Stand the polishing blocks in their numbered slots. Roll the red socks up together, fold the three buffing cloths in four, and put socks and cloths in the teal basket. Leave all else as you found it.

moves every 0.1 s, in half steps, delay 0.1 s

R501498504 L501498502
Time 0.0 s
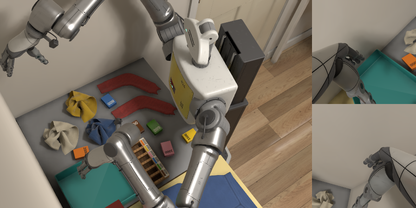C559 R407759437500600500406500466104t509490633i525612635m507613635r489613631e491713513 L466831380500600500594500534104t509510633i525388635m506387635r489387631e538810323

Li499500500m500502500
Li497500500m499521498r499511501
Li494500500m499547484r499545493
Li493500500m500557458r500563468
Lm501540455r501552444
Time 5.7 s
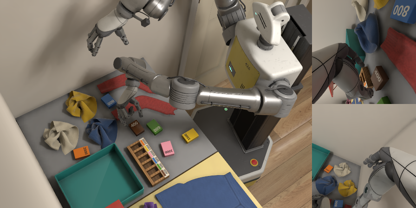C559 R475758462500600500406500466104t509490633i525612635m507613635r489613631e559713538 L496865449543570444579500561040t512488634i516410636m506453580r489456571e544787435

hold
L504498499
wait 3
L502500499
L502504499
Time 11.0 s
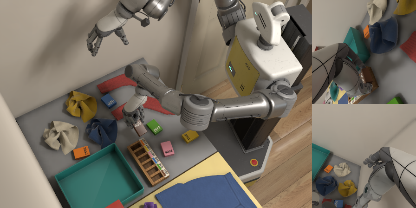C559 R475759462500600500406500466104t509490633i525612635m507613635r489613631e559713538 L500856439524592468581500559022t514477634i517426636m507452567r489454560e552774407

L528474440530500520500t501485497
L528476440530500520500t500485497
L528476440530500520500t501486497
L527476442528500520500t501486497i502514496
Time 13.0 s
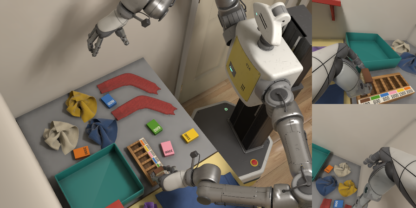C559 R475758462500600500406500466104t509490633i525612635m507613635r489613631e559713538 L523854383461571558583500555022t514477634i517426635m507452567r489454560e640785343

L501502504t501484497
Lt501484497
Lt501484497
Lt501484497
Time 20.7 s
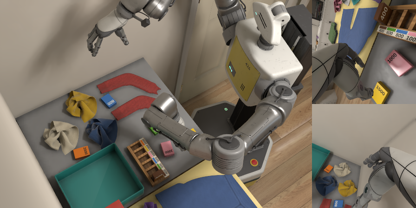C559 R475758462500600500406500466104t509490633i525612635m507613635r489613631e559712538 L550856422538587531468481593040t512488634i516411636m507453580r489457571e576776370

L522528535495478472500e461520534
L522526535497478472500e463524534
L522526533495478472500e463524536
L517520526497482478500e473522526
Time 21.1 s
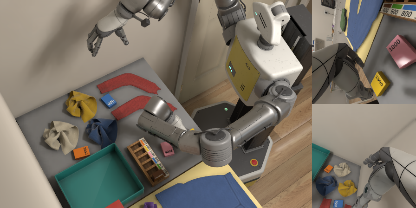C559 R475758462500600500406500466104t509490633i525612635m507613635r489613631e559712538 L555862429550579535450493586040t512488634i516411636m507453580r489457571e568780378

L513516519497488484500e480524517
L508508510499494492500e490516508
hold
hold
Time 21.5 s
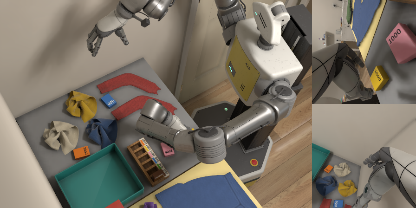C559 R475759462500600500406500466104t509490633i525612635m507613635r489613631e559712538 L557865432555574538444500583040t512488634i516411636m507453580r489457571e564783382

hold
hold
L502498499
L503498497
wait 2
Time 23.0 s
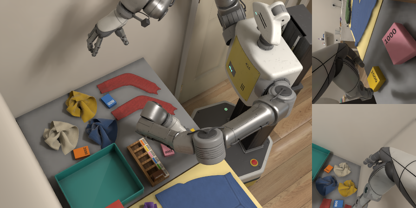C559 R475758462500600500406500466104t509490633i525612635m507613635r489613631e559712538 L557868432555574538444500583040t512488634i516411636m507453580r489457571e563785381

L502510499
L503512501
L501512502
L501510502
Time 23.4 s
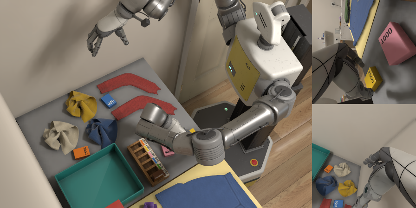C559 R475758462500600500406500466104t509490633i525612635m507613635r489613631e559712538 L557870432555574539443500582040t512488634i516411636m507453580r489457571e563787381

L501510502
L501510502
L501510502
L501510502
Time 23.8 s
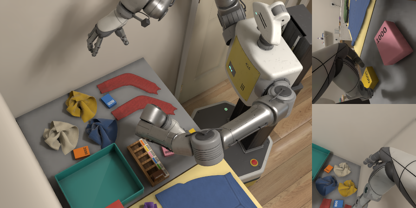C559 R475758462500600500406500466104t509490633i525612635m507613635r489613631e559712538 L557873432555574538443500582040t512488634i516411636m507453580r489457571e562789382

L501510502
L500510500
L500510500
L503508501
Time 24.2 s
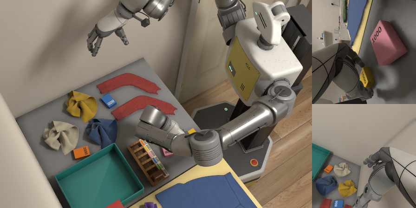C559 R475758462500600500406500466104t509490633i525612635m507613635r489613631e559712538 L556875432555574538443500582040t512488634i516411636m507453580r489457571e562790382

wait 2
Li501501500
Lt500497500i500504500
Lt501494500i500508500
Lt501491500i500511500
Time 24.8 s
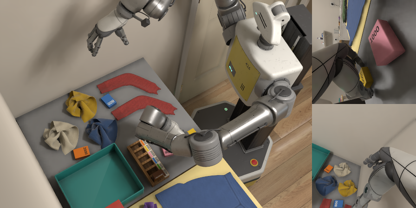C559 R475758462500600500406500466104t509490633i525612635m507613635r489613631e559712538 L557876432555574538443500582039t512487634i516411636m507453580r489457571e562791382

Lt501492500i500511500
Lt501493500i500506500
Lt499503500i501502500
Lt499499500i501507499m500500499r500500499
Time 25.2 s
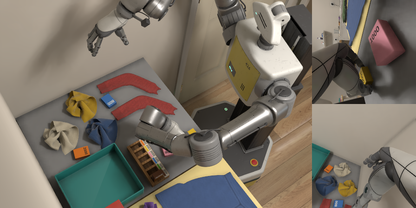C559 R475758462500600500406500466104t509490633i525612635m507613635r489613631e559712538 L557876432555574538443500582026t514479634i515421636m507453580r489457571e562791382

Lt500493499i502512498m500500496r500500497
Lt501487498i502516497
Lt501487498m500500497r500500497
Lt501486498i502514497m500500497r500500497
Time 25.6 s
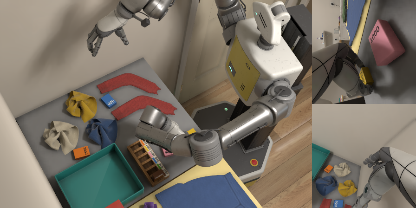C559 R475758462500600500406500466104t509490633i525612635m507613635r489613631e559712538 L557876432555574538443500582025t514480634i516425635m507453576r489457569e562791382

Lt501486498m500500497r500500497
Lt501487498m500500497r500500497
Lt501487498m500500497r500499497
L501498502t501488498m500500497r500499497
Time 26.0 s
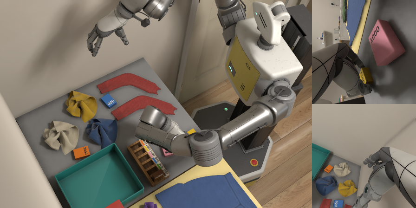C559 R475758462500600500406500466104t509490633i525612635m507613635r489613631e559712538 L557876432555574538443500582023t514478634i516425635m507453572r489457565e562791382

L501482502499502504500t501488498m500500497r500499497
L503460501501506510500t500490498i501512497m500499497r500499498
L503432501504512518500t500494499i500507499e520434491
L500414500504518524500t500495499i500506499m500499500r500498500e528420489
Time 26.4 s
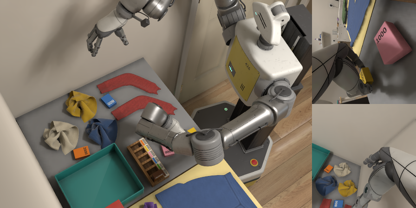C559 R475759462500600500406500466104t509490633i525612635m507613635r489613631e559712538 L556871432553576537445497584023t514478634i516426635m507452568r489455561e563788382

L493422498505520528500t500493499i501507499m500500501r500499500e530426490
L486446496505522528500t500491499i501509498e526450489
L480468492505522528500t501489498i502510498e522464490
L478476491505520528500t501488498i502512497m500500499r500500499
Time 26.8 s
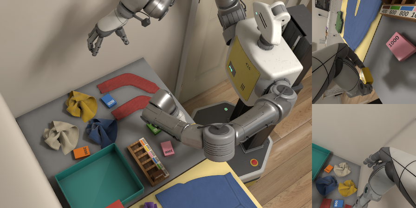C559 R475758462500600500406500466104t509490633i525612635m507613635r489613631e559712538 L554858431542584533460484590024t514479634i516425636m507452569r489454561e569773379

L477480489505520528500t500489498i501511498
L478480491503520528500t500494499i500507499
L475482489503520528500t500495499i500505499m500500501r500500501
L473482490505520528500t500495499m500500502r500500502
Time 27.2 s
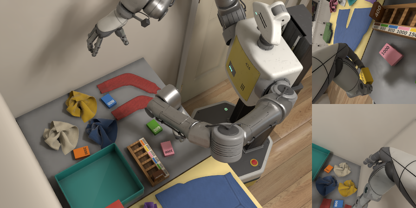C559 R475759462500600500406500466104t509490633i525612635m507613635r489613631e559712538 L549855429531590532475475594024t514479634i516425636m507452568r489454560e574767376

L475484487506522530500t500494499
L475482489506522530500t500494499i501506499m500500502
L475482489504520530500t500493499r500501501
L475482489503520528500t500494500
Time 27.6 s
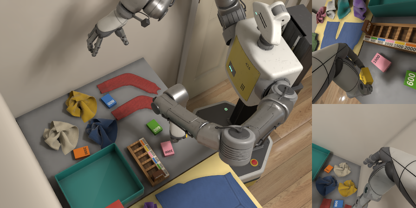C559 R475758462500600500406500466104t509490633i525612635m507613635r489613631e559712538 L542851426515594532498468595025t514480634i516425636m507452570r489454562e580763372

L475484487505520528500t500494500
L477484487505520528500t500494499
L477486487506520530500t500493499
L475486487506520530500t500494499e539498476
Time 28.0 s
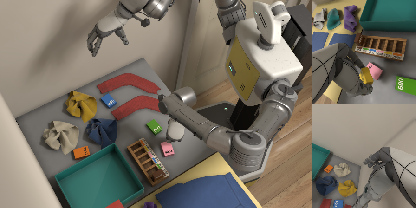C559 R475759462500600500406500466104t509490633i525612635m507613635r489613631e559712538 L536848424501594534518466592025t514480634i516425636m507452571r489455563e587762367

L473490488506520530500t500493499
L470492487504520530500t500493499
L470496485503520528500t500492499i501508498
L467498484505520528500t500490499i501510498m500500499r500499499
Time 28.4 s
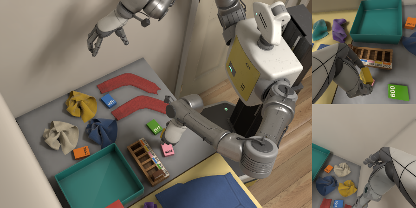C559 R475758462500600500406500466104t509490633i525612635m507613635r489613631e559712538 L529846421487591538539469587025t514479634i516425636m507452571r489455563e595762362

L465500484506520530500t500489498i501511498m500500498r500499498
L465502484506520530500t501487498i502512498
L465504482506520530500t500486497i502513497m500500498
L465504482506520530500t500487498r500499499
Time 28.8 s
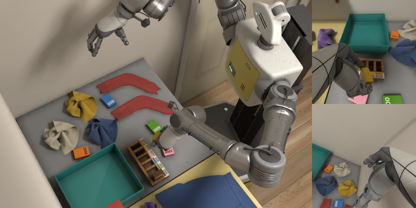C559 R475758462500600500406500466104t509490633i525612635m507613635r489613631e559712538 L521847418475586545557475579024t514479634i516426636m507452569r489454561e602766357

L465504482506520530500t500487498
L465504482506520530500t500487498
L465504484506520530500t500487498m500499500e520528483
L465506484506520530500t500487498e516530484
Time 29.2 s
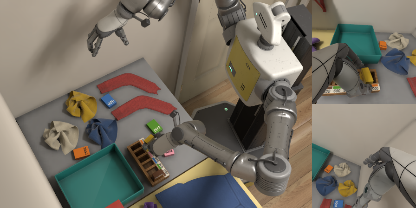C559 R475758462500600500406500466104t509490633i525612635m507613635r489613631e559712538 L513847414466578552572486568023t514478634i516426636m507452568r489453560e608772352

L468516486505518528500t500487498e506536487
L470528487505516526500t500487498
L482538491504512520500t500487498
L492540496502508512500t500487498
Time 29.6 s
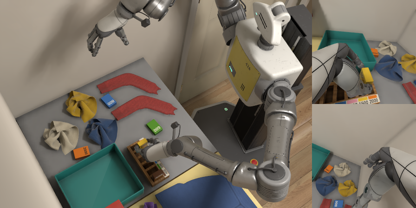C559 R475758462500600500406500466104t509490633i525612635m507613635r489613631e559712538 L506851411460569560582498558024t514478634i516426636m507451568r489453560e610779349

L500528500t500487498
L501512502501500502500t500489498i501510498
Lt500494499i501506499
Lt500495499i501505499m500501501r500501501
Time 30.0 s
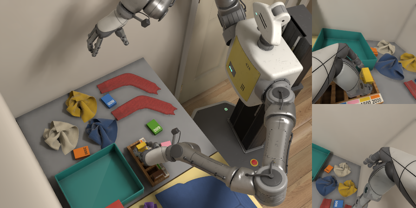C559 R475758462500600500406500466104t509490633i525612635m507613635r489613631e559712538 L506856411459567562583500555024t514478634i516426636m507451568r489453560e610785348

Lt500495499m500501502r500501502
Lt500494499m500501503r500501502
Lt500494499
L501496504
hold
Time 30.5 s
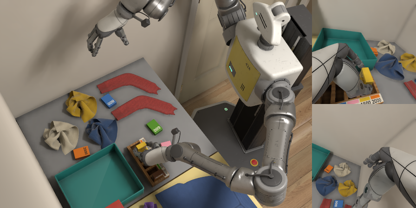C559 R475758462500600500406500466104t509490633i525612635m507613635r489613631e559712538 L506856411459567561583500556025t514479634i517425636m507452571r489454562e610786348

hold
hold
L501500502
L499504503
L499506503
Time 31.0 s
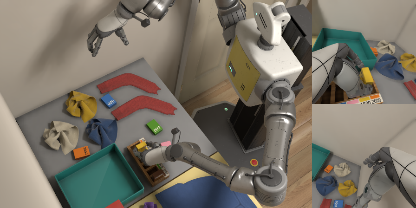C559 R475758462500600500406500466104t509490633i525612635m507613635r489613631e559712538 L506856411459567561583500556025t514480634i517425636m507452571r489454563e610786348

L499508503
L501510502
L501510502
L503510501
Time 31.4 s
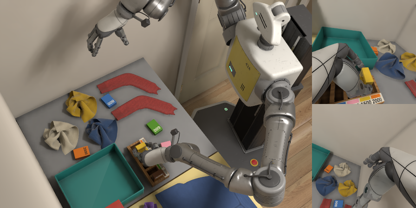C559 R475758462500600500406500466104t509490633i525612635m507613635r489613631e559712538 L505858411459567561583500556025t514480634i517425636m507452571r489454563e609787348

L501510502
L501510502
L501510502
L503510501
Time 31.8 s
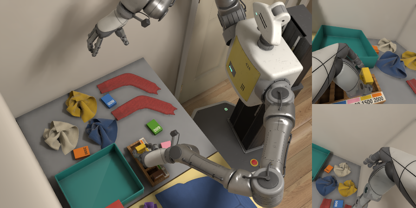C559 R475758462500600500406500466104t509490633i525612635m507613635r489613631e559712538 L505861411459567562583500556025t514480634i517425636m507452571r489454563e609789347

L503510501
L501510504
L501510504
L501508504
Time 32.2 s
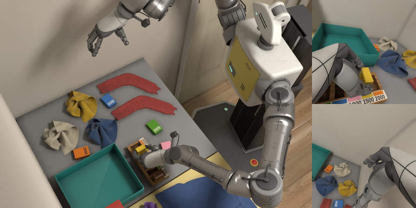C559 R475758462500600500406500466104t509490633i525612635m507613635r489613631e559712538 L505863411459567561583500556025t514480634i517425636m507452571r489454563e609791347

L503506501t501493499
Lt501492499i501508498
L501498502t501491499i501510498m500500499r500500499
Lt501490499m500499498
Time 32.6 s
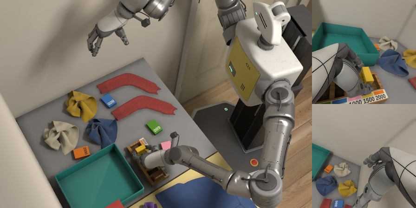C559 R475758462500600500406500466104t509490633i525612635m507613635r489613631e559712538 L505864411459567562583500556024t514479634i517425636m507452571r489454562e609792347

Lt501490499m500499497r500499498
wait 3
Lt501493499i500508498
Lt500497500i500503500
Lt500501500i500499500
hold
Lt500501500i500499500
hold
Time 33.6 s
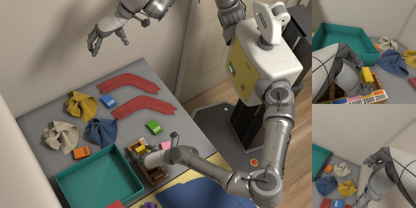C559 R475758462500600500406500466104t509490633i525612635m507613635r489613631e559712538 L505864411459567561583500556027t513481634i516423636m507451568r489453560e608792347

Lt500502500i501498500
Lt499506500i500492500m500501503r500501503
Lt498509499i500488499m500502507r500502506
Lt499506500m500502508r500503507
Lt500502500i500496500m500500507r500502506
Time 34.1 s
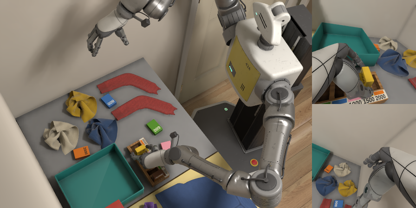C559 R475758462500600500406500466104t509490633i525612635m507613635r489613631e559712538 L505864411459567561583500556039t512488634i517413635m507453573r489455565e608792347

Lt500499500m500500505r500501505
Lt500498500
Lm500500502
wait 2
L503476503
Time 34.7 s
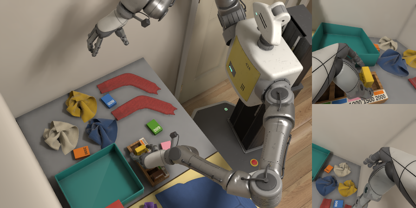C559 R475758462500600500406500466104t509490633i525612635m507613635r489613631e559712538 L505864411459567561583500556039t512487634i517411636m507453580r489457571e608792347

L505452503500502500500
L520432504498506501500
L540428506497512499500
L566446507497518499500
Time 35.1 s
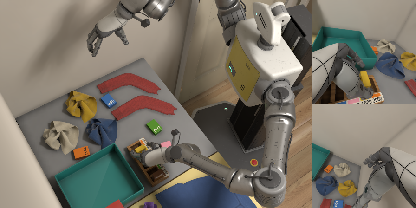C559 R475759462500600500406500466104t509490633i525612635m507613635r489613631e559712538 L506856411460567562584500554039t512487634i517411636m507453580r489457571e611786347

L585470507495524497500t500501500i500499500
L592500509495526497500e553454501
L588520511495524497500e539466504
L575550511497522497500e526502495
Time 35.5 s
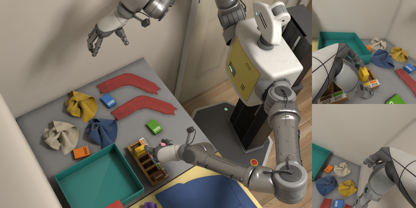C559 R475758462500600500406500466104t509490633i525612635m507613635r489613631e559712538 L522849412469570565591501542040t512488634i517411636m507453580r489457571e623775347

L560570509497518497500e513534489
L542568507499512498500e502540489
L527548506499508498500e497530492
L515524506e493514498
